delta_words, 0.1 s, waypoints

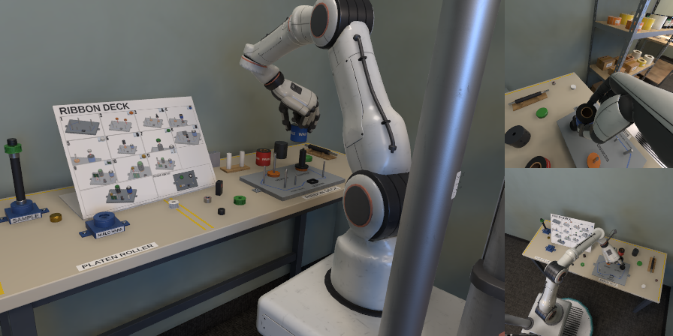R 175 271 1267, 10 89 45, 98 0 -22, 30, tips 21 31 177, 21 101 178, 9 64 89, -15 61 80, -31 59 73. Base. Camera 450, 2 32 95, 100 -5 0

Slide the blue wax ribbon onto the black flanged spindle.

R right 19 down 13 away 23 tipaway 1 close 16t501524495i503478495m500499500r501500499l501500500 B500500500
